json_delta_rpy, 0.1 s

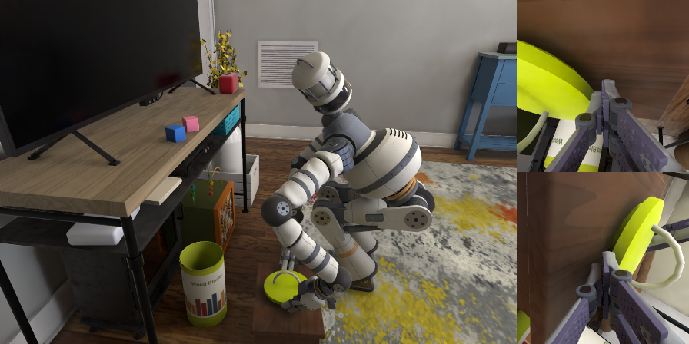R 257 288 191, -10 87 -48, -38 41 83, 0. L 202 463 201, 63 -6 -77, -13 98 -18, 0. Camera 40 1196 1046, 31 -85 -43, -94 -34 0

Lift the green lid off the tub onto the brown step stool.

{"right": {"position": {"x": 0.1, "y": 0.1, "z": -1.2}}, "left": {"position": {"x": 0.4, "y": -0.8, "z": -1.3}, "grip": 0.01}}
